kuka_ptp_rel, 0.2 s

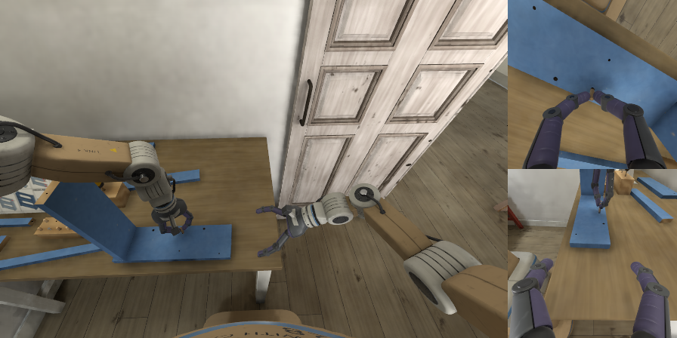R joints 29 15 -29 61 -71 -5 90, 374 -34 70, 1 85 -53, 100 -1 1, 122, tips 0 -69 146, 0 69 146. L joints 85 19 -125 83 -53 0 94, 398 222 53, 0 0 -100, -49 87 0, 3, tips 0 9 145, 0 -11 146. Torso joints 607. Base. Camera 96 -3 674, 66 -2 -75, -4 -100 0

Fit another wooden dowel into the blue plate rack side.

R: GRIP(121.7)
L: PTP_REL {A1 -0.58, A2 -0.24, A3 -0.13, A4 -0.75, A5 0.36, A6 -0.06, A7 -0.35}
L: GRIP(0.0)
